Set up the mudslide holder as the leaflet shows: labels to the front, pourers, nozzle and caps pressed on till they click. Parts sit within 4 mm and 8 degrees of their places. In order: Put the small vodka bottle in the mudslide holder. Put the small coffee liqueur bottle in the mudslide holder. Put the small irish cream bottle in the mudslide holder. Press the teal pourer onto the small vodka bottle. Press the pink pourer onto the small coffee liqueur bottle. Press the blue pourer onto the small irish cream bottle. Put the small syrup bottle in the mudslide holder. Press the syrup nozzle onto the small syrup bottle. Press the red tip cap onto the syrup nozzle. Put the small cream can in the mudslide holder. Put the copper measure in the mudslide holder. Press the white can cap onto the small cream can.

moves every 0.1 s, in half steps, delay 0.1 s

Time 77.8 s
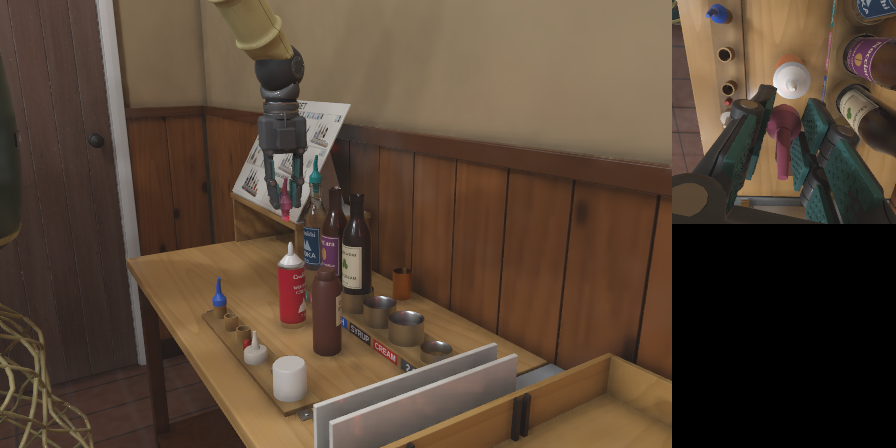C515 R475546499500600500596500527025e422407429

R557440564
R561454567
R560474565
R558490560
R547504545
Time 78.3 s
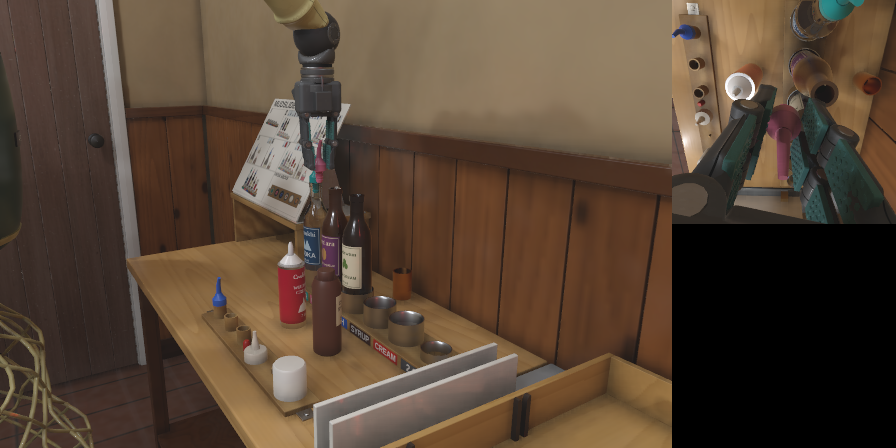C515 R491534517499600499596501527025e426408439

R531508530
R514506516
R503500507
hold
hold
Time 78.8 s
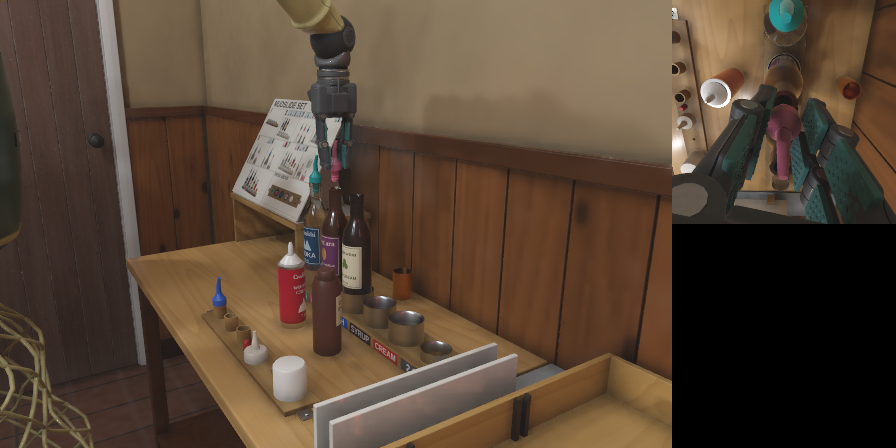C515 R497535523500600500596500527025e431412447

hold
R499500498
R498500496e500504491
R498498496
hold
hold
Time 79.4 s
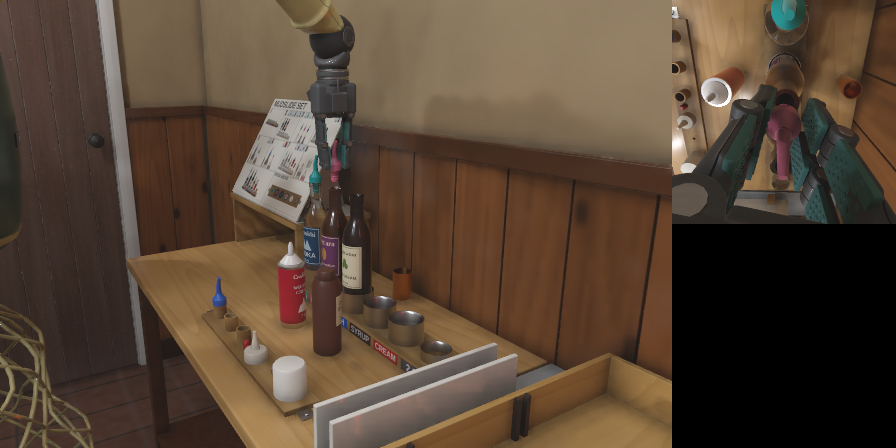C515 R497535522500600500596500527025e431412445

hold
R499518503
R501538502
R501544502
R501538502
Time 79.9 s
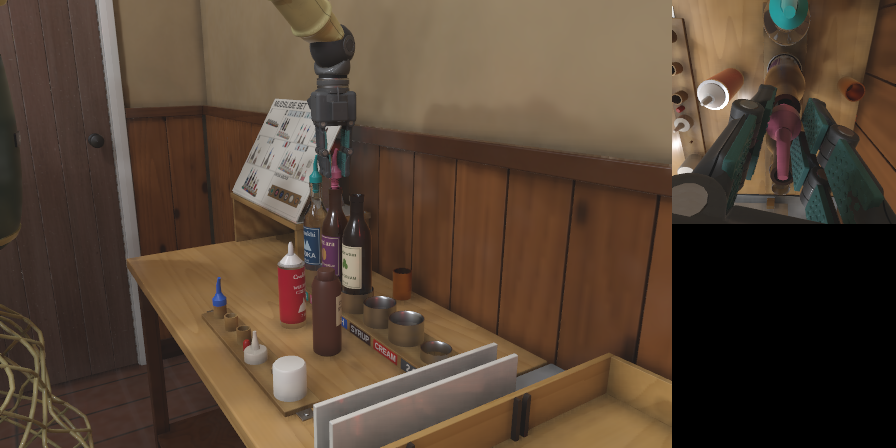C515 R497540522500600500596500527025e432414447

R498526501
R498518501
R497518499
R499524498
R500526500
